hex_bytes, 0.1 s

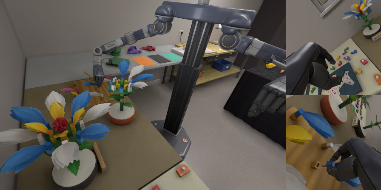R -281 545 875, -26 95 -16, 53 0 -85, 2, tips 15 35 124, 16 59 125, 7 44 67, -10 40 59, -21 40 54. L 375 259 324, -30 94 -17, 82 35 46, 19, tips 15 -23 125, 15 -71 126, 7 -44 75, -10 -40 66, -21 -39 59. Base. Camera 625, 5 57 82, 100 -9 0

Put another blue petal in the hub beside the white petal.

7AD8456F77EA7F27A4FFF8008008007F88117FF7FE8017E980180B7F17FD8097EE800800800800800800CE2800800800800800800800800800800800800800800800800800800
